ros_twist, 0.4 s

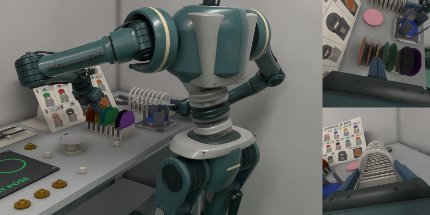R 475 -234 53, 93 35 -9, 35 -94 -1, 98. L 452 140 91, 20 -56 -80, -94 -34 0, 0. Base. Camera -782 848 533, 74 -61 -29, -63 -77 4

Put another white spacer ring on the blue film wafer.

right_twist: {linear: {x: -0.002, y: 0.005, z: 0.094}, angular: {x: -0.03, y: 0.08, z: -0.02}}
right_gripper: {position: 0.094}
left_twist: {linear: {x: -0.002, y: 0.000, z: 0.097}, angular: {x: 0.00, y: 0.00, z: 0.00}}
left_gripper: {position: 0.000}
cmd_vel: {linear: {x: 0.000, y: 0.000}, angular: {z: 0.000}}
